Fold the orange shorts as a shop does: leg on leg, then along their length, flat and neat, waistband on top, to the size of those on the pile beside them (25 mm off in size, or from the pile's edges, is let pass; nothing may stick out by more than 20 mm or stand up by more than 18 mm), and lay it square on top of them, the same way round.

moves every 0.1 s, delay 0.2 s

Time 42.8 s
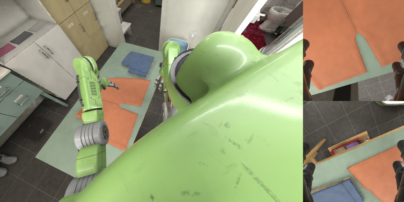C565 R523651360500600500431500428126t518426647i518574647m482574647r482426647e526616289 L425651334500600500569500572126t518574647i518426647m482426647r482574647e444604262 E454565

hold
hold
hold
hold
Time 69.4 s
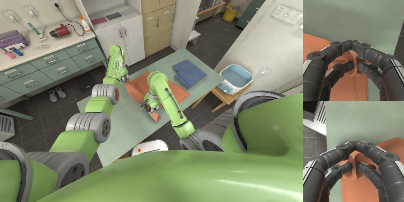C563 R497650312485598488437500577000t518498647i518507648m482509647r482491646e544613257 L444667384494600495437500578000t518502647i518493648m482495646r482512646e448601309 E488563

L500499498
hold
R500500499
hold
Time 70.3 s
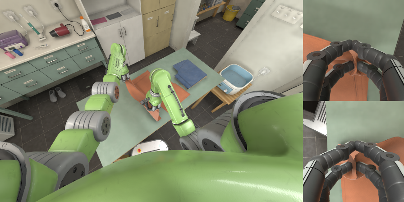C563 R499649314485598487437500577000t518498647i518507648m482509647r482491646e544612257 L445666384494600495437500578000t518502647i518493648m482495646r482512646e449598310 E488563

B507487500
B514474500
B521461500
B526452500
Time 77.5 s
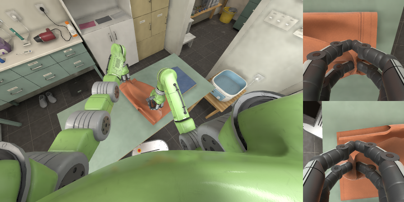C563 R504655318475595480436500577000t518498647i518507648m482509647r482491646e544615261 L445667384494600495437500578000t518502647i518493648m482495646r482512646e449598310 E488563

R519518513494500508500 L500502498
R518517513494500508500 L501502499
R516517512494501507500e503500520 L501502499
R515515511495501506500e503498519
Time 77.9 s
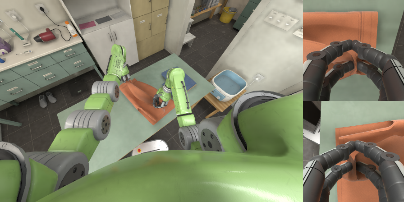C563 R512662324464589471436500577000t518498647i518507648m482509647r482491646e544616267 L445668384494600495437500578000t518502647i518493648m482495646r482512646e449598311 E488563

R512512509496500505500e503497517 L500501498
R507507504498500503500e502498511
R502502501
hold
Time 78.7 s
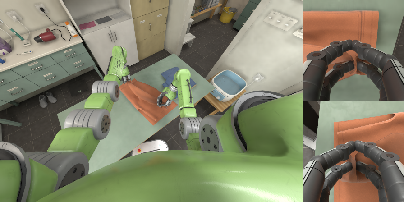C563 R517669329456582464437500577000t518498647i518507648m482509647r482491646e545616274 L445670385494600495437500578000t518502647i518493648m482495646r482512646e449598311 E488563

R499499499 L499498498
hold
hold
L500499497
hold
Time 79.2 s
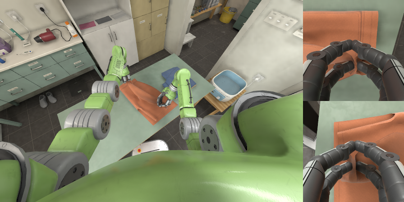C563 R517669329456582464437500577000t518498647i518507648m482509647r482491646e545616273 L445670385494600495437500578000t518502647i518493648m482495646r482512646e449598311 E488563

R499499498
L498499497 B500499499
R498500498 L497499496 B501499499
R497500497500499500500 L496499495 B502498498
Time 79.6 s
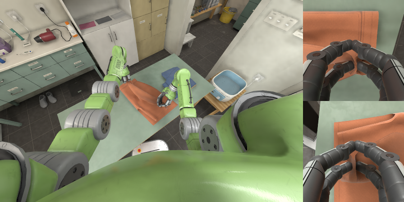C563 R517669329456582464437500577000t518498647i518507648m482509647r482491646e545616273 L445670384494600495437500578000t518502647i518493648m482495646r482512646e449598311 E488563

R496499496 L495498495500499500500 B502497498
R494499496 L493499494 B503496497
R494499496 L492499493 B503496496
R493499495500499500500 L491499492500499500500 B504496495
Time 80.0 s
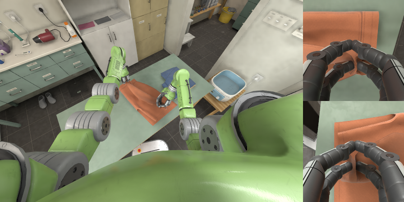C563 R516669328457582464436500577000t518498647i518507648m482509647r482491646e545616273 L444670383494600494436500577000t518502647i518493648m482495646r482512646e448600309 E488563

R492499494 L490499491 B504495495
R490499493500499500500 L488498490500499500500 B505494494
R490500493500499500500 L487499488500499500500 B505493494
R490500492500498500500 L487499488500498500500 B506492493
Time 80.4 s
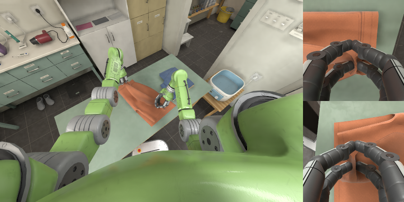C563 R512669326457583463435500576000t518498647i518507648m482509647r482491646e544616271 L439670380494600494435500576000t518502647i518493648m482495646r482512646e446605306 E488563

R489500491 L486499487 B507491493
R488499491500498500500 L485499487500498500500 B507491492
R487499491 L483500486 B507491491
R485499490500498501500 L482500485500498500500 B507490490
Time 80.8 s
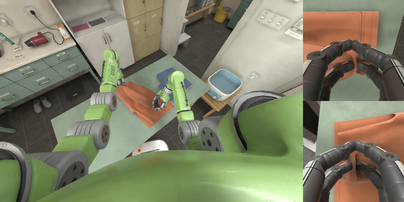C563 R507669323458583462433500574000t518498647i518507648m482509647r482491646e543617269 L433670375494600495434500575000t518502647i518493648m482495646r482512646e443609302 E488563

R485500489 L481499483500498501500 B508490490
R485500488500498500500 L481499482500498501500 B509489490
R485499488500498500500 L481499482499498500500 B509489490
R483499488500498500500 L480500482499498500500 B509488489
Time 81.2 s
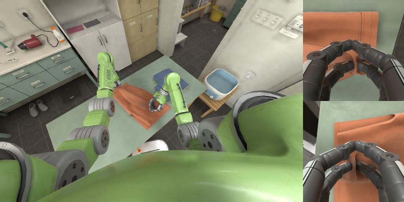C563 R502669319458582462432500573000t518498647i518507648m482509647r482491646e543617267 L426670370494600495432500573000t518502647i518493648m482495646r482512646e440613297 E488563

R483500488500498500500 L479499482500498500500 B509488489
R483500486500498500500 L479499480500497500500 B510487488
R483499486500498501500 L479499479500497500500 B510487488
R483499485500497501500 L479500478499498500500 B510487488
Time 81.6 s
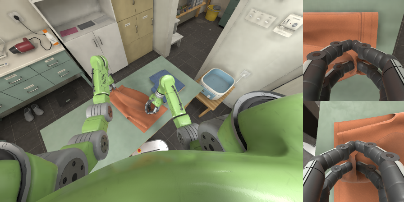C563 R494669314461583460429500571000t518498647i518507648m482509647r482491646e542618265 L417670362494600495429500571000t518502647i518493648m482495646r482512646e437617290 E488563

R482499486500497500500 L478499478499498500500 B510487488
R481499485500498500500 L477499478500497500500 B511486487
R481499484500498500500e498507498 L477499477500497500500 B511485487
R482500484500497501500e499507498 L478500477499497501500 B511486487
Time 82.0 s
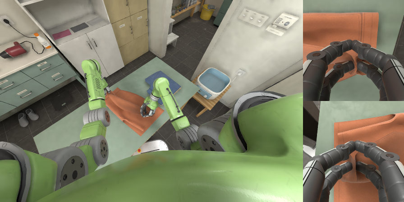C563 R487669309462583459427500568000t518498647i518507648m482509647r482491646e541618263 L409670354495600494427500569000t518502647i518493648m482495646r482512646e433620285 E488563

R483500484500497501500 L478499476499497501500 B511486486
R482499484500497500500 L478499476500497500500 B512486486
R482500483499498500500 L477499475500497500500 B511485487
R482499483500498501500 L478500475 B511485487
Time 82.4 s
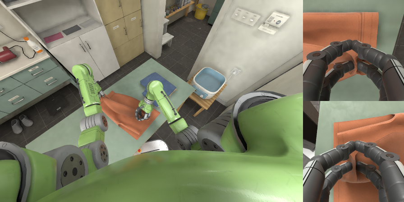C563 R480669303463583458424500565000t518498647i518507648m482509647r482491646e541620262 L399670345495600494424500565000t518502647i518493648m482495646r482512646e431622278 E488563

R482499483500498501500 L478499475500498500500 B511485486
R483499483500497500500 L479499475500497500500 B512486486
R483500483500497500500 L479499475499497500500 B511486487
R483500483500497500500 L479499475499497500500 B511485487
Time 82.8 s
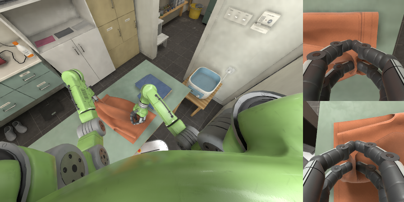C563 R471669295465583456421500562000t518498647i518507648m482509647r482491646e540620262 L389670334495600494422500562000t518502647i518493648m482495646r482512646e428624272 E488563

R483499482 L480499475500497501500 B511485487
R484499482500498501500 L481499475500497501500 B511486487
R485499483500498501500 L482499476 B511487487
R485499484499497500500 L482499476499498500500 B510487487
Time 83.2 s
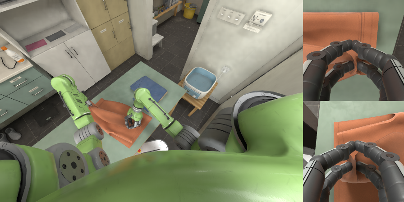C563 R465669289467583455420500560000t518498647i518507648m482509647r482491646e539621261 L381670325495600494420500559000t518502647i518493648m482495646r482512646e427625267 E488563

R485499483499498500500 L482499476500497500500 B510487488
R486499484500498501500 L483499476500497500500 B510487488
R487499483500498501500 L484499476500498500500 B510487488
R488500484500497500500 L485499478499498500500 B509488489
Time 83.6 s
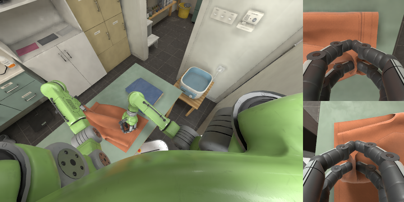C563 R458669282468583453418500557000t518498647i518507648m482509647r482491646e537621262 L374670315496600493417500557000t518502647i518493648m482495646r482512646e425625262 E488563

R488500485500498500500 L486499479499498500500 B509488489
R488499486500498500500 L486499479500498501500 B509489490
R489499486 L487499479500498501500 B509489490
R490499486500498501500 L488499481500498500500 B508490491
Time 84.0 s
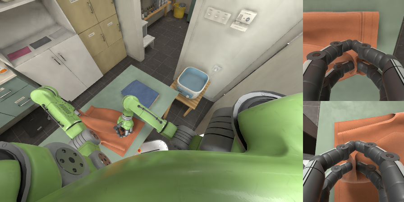C563 R453669276470583453416500554000t518498647i518507648m482509647r482491646e535621262 L367670307496600493416501554000t518502647i518493648m482495646r482512646e423625259 E488563

R490499487 L488499482500498500500 B507490491
R491499488500498500500 L489498482 B507491491
R493500488 L490498483500499501500 B507492492
R493499489500499500500 L492499485500498500500 B506492493
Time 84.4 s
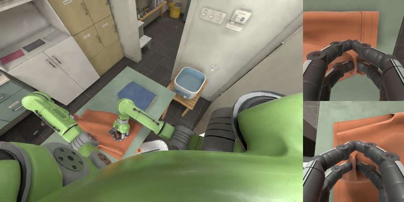C563 R447669270471583452414500551000t518498647i518507648m482509647r482491646e533621263 L361670298496600493415500552000t518502647i518493648m482495646r482512646e423626256 E488563

R493499490500499501500 L492499486 B505493494
R494499491500499501500 L493499487500499500500 B505493494
R496500491500499500500 L494498488500499501500 B505494494
R496500492500499500500 L495499490 B504495495
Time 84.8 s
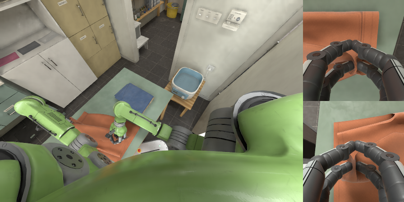C563 R444669266472583451413500550000t518498647i518507648m482509647r482491646e531621263 L357670293496600493414500550000t518502647i518493648m482495646r482512646e422625255 E488563

R496499494 L496498491500499500500 B503496496
R497499494500499500500 L496499492500499500500 B503496497
R498499495 L497499493 B503497497
R499499496 L498499495 B502498497
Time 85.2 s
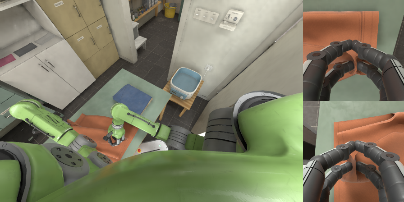C563 R442669264472583451413500549000t518498647i518507648m482509647r482491646e530621263 L355670289496600493413500549000t518502647i518493648m482495646r482512646e421625253 E488563

L499499497 B501498498
R500500498 L500499498
hold
hold
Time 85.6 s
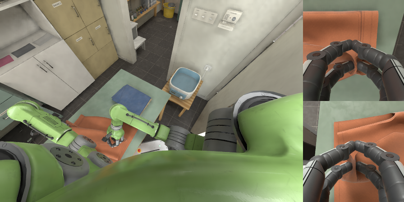C563 R442669263473583451412500548000t518498647i518507648m482509647r482491646e530621263 L354670288496600493413500549000t518502647i518493648m482495646r482512646e421625253 E488563

hold
hold
hold
hold
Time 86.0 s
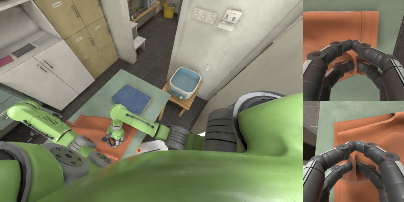C563 R442669263473583451413500548000t518498647i518507648m482509647r482491646e530621263 L354670288496600493413500549000t518502647i518493648m482495646r482512646e421625253 E488563

hold
hold
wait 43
R503502502498500501500 L502501501497500502500
R505505505497500502500 L504504504494500504500
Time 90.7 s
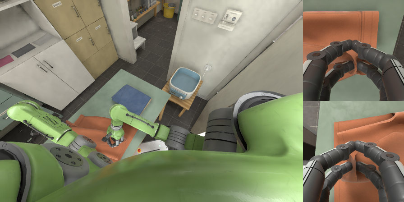C563 R442669263473583451413500548000t518498647i518507648m482509647r482491646e530621263 L354670288496600493413500549000t518502647i518493648m482495646r482512646e421625253 E488563

R506508507495500503500 L505506506491500505500
R506508507495500503500 L505506507490500505500
R506509508494500503500 L505507507490500506500
R507510509494500503500 L506508507489500507500
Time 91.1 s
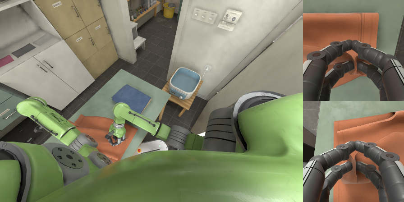C563 R443671265470579446412500548000t518498647i518507648m482509647r482491646e531622264 L355672290491598484413500549000t518502647i518493648m482495646r482512646e422626255 E488563

R507510509494500504500 L506508507488500507500
R508510509494500504500 L506508508488500507500
R508511509494500504500 L506509509488500507500
R508511510493500504500 L507510509487500507500
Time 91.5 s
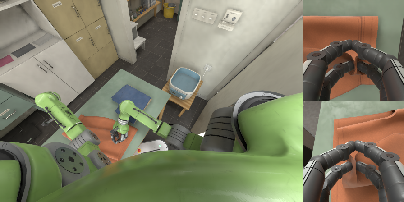C563 R446676269466572439412500548000t518498647i518507648m482509647r482491646e531624265 L357676293481592466413500549000t518502647i518493648m482496646r482512646e424627261 E488563

R508511511493500503500 L507510509487500507500
R508511512493500504500 L507510509487500507500m500537473
R509511512494500504500 L507511509488500507500
R509510512494501504500 L508511509488501507500
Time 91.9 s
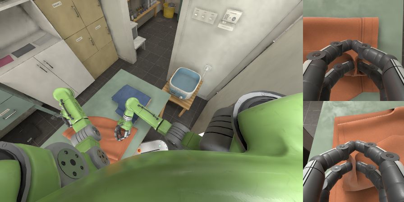C563 R448680274463563432412500548000t518498647i518507648m482509647r482491646e531626268 L359680296473582449413501548000t518502647i518493648m482496646r482512646e424626267 E488563

R509509512494500503500 L507510509489501507500
R509510511494500503500 L507509509489500507500
R507509511494500503500 L506509508490500506500
R507508509495500503500 L506509508490500506500
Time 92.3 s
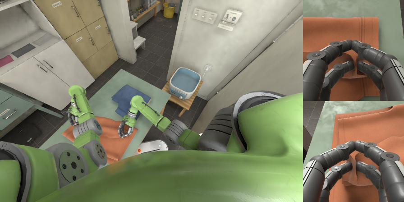C563 R451684279459555427412500548000t518498647i518507648m482509647r482491646e529627272 L361684300465569436413501549000t518502647i518493648m482496646r482512646e424625276 E488563

R507507509496500502500 L506508507491500505500
R507506507496500502500 L505506506493500505500
R504504504 L504503502496500503500
hold
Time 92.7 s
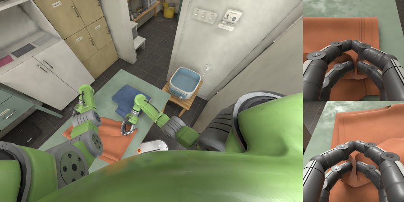C563 R454687282458549424412500548000t518498647i518507648m482509647r482491646e528628275 L363688302461558428412501548000t518502647i518493648m482496646r482512646e422622283 E488563

hold
hold
hold
hold
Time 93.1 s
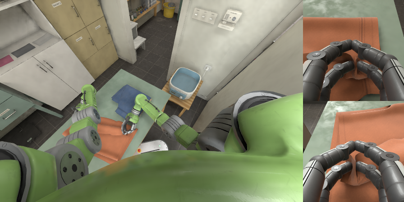C563 R454688283457547423412500548000t518498647i518507648m482509647r482491646e527628277 L363688302460555427412500548000t518502647i518493648m482496646r482512646e421620287 E488563

R502499500 L502498501
hold
L502499500
hold
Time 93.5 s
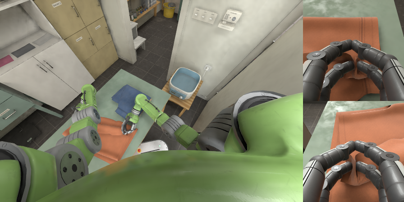C563 R454688283457547423412500548000t518498647i518507648m482509647r482491646e527628277 L363688303460556427412500548000t518502647i518493648m482496646r482512646e422620287 E488563

hold
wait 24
R502500501i500456467r500539473 L502498500
R503500502t500521486i500464475m500467479r500531480 L503498501t500479485i500534476m500529480r500469481
R503499502t500496496i500493492m500494494r500505494 L503498502t500504497i500506493m500502496r500494495
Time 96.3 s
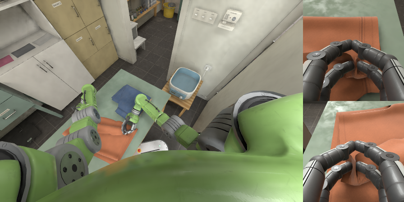C563 R454688283457547423412500548000t518498647i518507648m482509647r482491646e527628277 L363688303460556427412500548000t518502647i518493648m482496646r482512646e421620287 E488563

R503499502t500471500i500523498m500522500r500478500 L503499501t500529500i500477499m500474501r500519501
Rt500467500i500532499m500530500r500471501 L503499501t500533500i500468500m500466501r500526501
R502500502t500472502m500533501r500468502 L503499502t500528501m500463501r500530501
R502500502t500487500m500517500r500483500 L502498502m500482500r500516500
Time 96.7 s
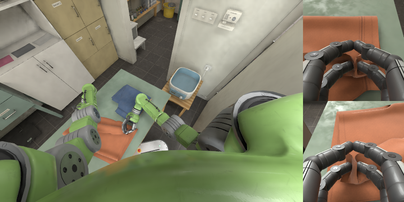C563 R455688284457547423412500548001t518490645i518507645m482511645r482489644e527628278 L364688304460556427413500548001t518510646i518493645m482492645r482514645e422619288 E488563

R502499502m500505500r500495500 L502499501m500495500r500505500
Rm500499500 Lr500499500
R502499500 L502498500
Rm500499500
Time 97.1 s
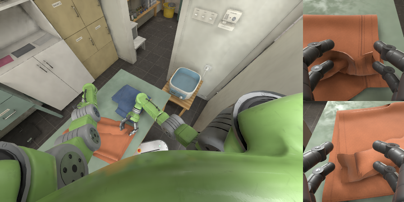C563 R455688285457547423412500548059t518462647i518537646m482539647r482461647e527627278 L364688305460555427413500548059t518538647i518463647m482460646r482540646e421618289 E488563

hold
R501500499
R502499501 L502498501
R504498505 L504497505501500499500
R506496508501500500500 L506496510
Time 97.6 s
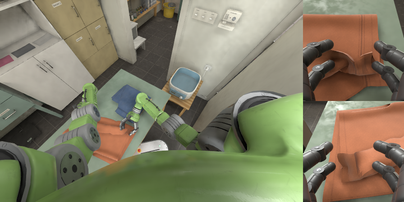C563 R455688285457547423412500548059t518462647i518538646m482539647r482462647e527628278 L365688305460556427413500548059t518538647i518462647m482462647r482539646e421618289 E488563

R507495510 L508495512501500499500
R507494511502500499500 L508493513502500499500
R508495512 L508492511503500499500
R507493511503500499500 L506491508505500498500
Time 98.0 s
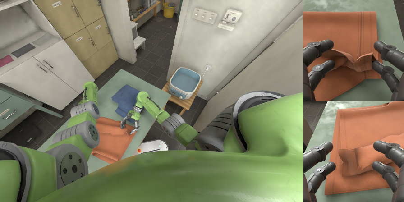C563 R457687288457548423412500548059t518462647i518538646m482538647r482462647e527627280 L366687309461557428413501548059t518538647i518462647m482462647r482539646e421615293 E488563

R506489508504500498500 L504489505506500497500
R505487505505500497500 L503488502506500497500
R505487504506500497500 L503487502506500497500
R504488505506500497500 L504488502506500497500
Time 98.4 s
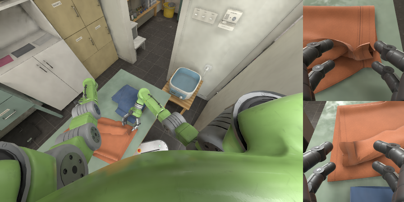C563 R460684293458552425413500549059t518462647i518538646m482538647r482462647e528625280 L368684313462562431413501549059t518538647i518462647m482462647r482539646e423616291 E488563

R504488506505500497500 L503488503506500497500
R504489505505499497500 L503489503505500497500
R504489504504500497500 L503490503505500497500
R503490504504500498500 L503491502505500497500
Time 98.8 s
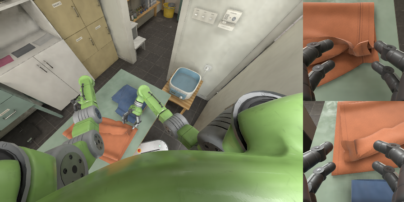C563 R461679296461560430413500549059t518462647i518538646m482538647r482462647e529623278 L369680315465570437413500549059t518538647i518462647m482462647r482539646e424618287 E488563

R503491503504500498500 L503491501505500497500
R502493502 L502493501
hold
R502499500
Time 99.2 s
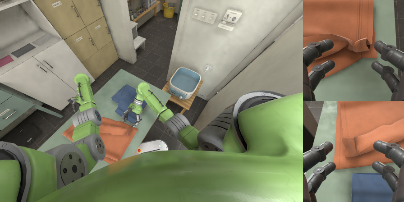C563 R462675298463566434413500549059t518462647i518538646m482538647r482462647e530621277 L370676317468576444413500549059t518538647i518462647m482462647r482539646e425618284 E488563

hold
hold
R498500496503499499500t500494500i500506500m500505500r500495500 L502499495503500499500t500506500i500494500m500495500r500505500
R494501494505498498500t500489500i500511500m500511500r500489500 L502500490505499498500t500511500i500489500m500489500r500510500
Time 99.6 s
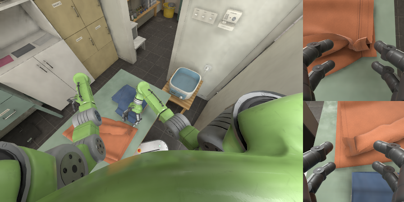C563 R463675298463566434413500549059t518462647i518538646m482538647r482462647e530621277 L370676317469576443413500549059t518538647i518462647m482462647r482539646e425618284 E488563

R492501492506498497500t500484500i500516500m500516500r500484500 L502500487506499497500t500516500i500484500m500484500r500516500
R492501492506498497500t500483500i500518500m500518500r500482500 L502500487506499497500t500517500i500482500m500482500r500518500
R492501492507498497500t500487500i500514500m500513500r500486500 L502501487506499497500r500513500
R491501492507498498500 L502501486506499496500
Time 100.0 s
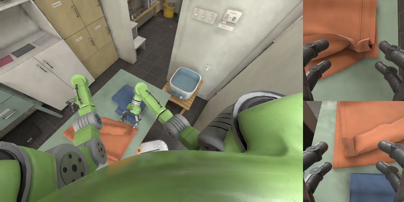C563 R460675297466570437412500547079t518452647i518547647m482548647r482453647e529621276 L371676314471580448412500548079t518548647i518453647m482452647r482547647e425620279 E488563

R491501491508497497500 L503501486507500496500
R490501491508497497500 L503501485507500496500
R489501490508497497500 L502501484507499496500
R489502490508498497500 L502501484508499496500
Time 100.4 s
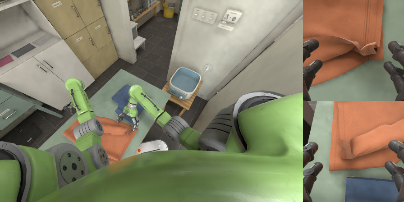C563 R456676293473578444410499543105t518439647i518561647m482560647r482439647e528621273 L372677308476587457412500548103t518560647i518440647m482440647r482560647e428624269 E488563

R489502490509497496500 L503501483508499496500
R489502490509497496500 L503501483508499496500
R488501489509497497500 L503501483508499496500
R488502489509497497500 L503501483509499495500
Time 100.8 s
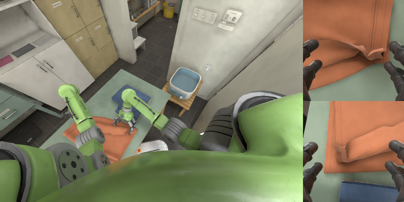C563 R452678290478585452408499540106t518439647i518561647m482560647r482439647e526621272 L372678303481592465412500547103t518560647i518440647m482440647r482560647e429627263 E488563

R488502489509497496500 L503501482509499495500
R488502489509497496500 L502502482508499495500
R488503489509497496500 L502502482508499496500
R489503488510497497500 L502502483509499496500
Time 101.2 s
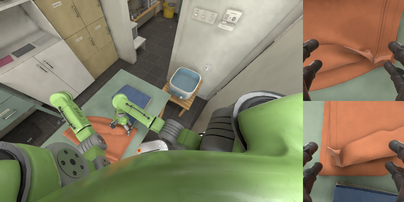C563 R446679286486592464406500535106t518439647i518561647m482560647r482439647e521621270 L373679296489597478411500546103t518560647i518440647m482440647r482560647e433630253 E488563

R491504487510496497500 L502504485509499495500
R494506486509495498500 L501505487509500495500
R495507486508495498500 L501505489508500496500
R495507486508495498500 L501505490508500496500
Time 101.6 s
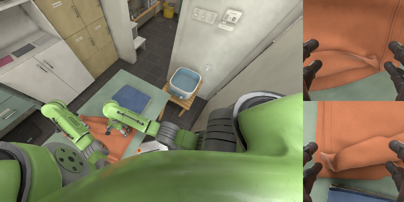C563 R442680282492596474405500531106t518439647i518561647m482560647r482439647e518621268 L374681291494599489411500545103t518560647i518440647m482440647r482560647e435632248 E488563

R495507486509496499500 L501506491508500496500
R495507486509496499500 L501505491509500496500
R495506486508496499500 L501505490508500496500
R495505487507495498500 L501505491508500496500
